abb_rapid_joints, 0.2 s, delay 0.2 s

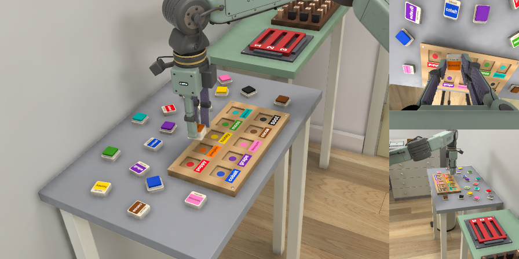R joints 67 109 -86 103 -71 89 48, 700 -112 77, 0 0 -100, -20 -98 0, 32. Torso joints 578. Camera 540 672 624, 17 -80 -57, -99 -15 -8
MoveAbsJ [67.3,109.3,-86.5,103.3,-70.6,88.7,48.2], vmax, fine, tool0;
g_MoveTo 31.9;
Set_torso [578.4];

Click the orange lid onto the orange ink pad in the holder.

MoveAbsJ [68.3,108.7,-85.7,105.7,-70.9,88.9,59.5], vmax, fine, tool0;
g_MoveTo 22.9;
